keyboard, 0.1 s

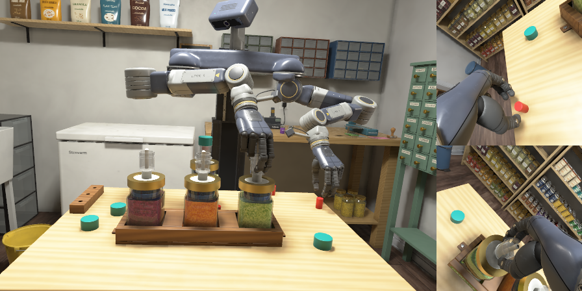R 106 185 703, 0 100 -2, 31 -2 -95, 27, tips 17 25 124, 24 67 125, 4 66 124, -11 43 56, -22 42 51. L 345 306 900, -1 100 0, -29 -1 96, 36, tips 15 -21 124, 23 -71 126, 6 -72 126, -10 -40 66, -21 -39 59. Base. Camera 1187, 1 19 98, 100 -5 0

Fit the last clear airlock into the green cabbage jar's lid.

R> r1 thumb 0 -7 1 index 1 4 1 middle 0 4 1 L> f7 s1 x9 thumb 0 -1 0 index 0 2 0 middle 0 2 0
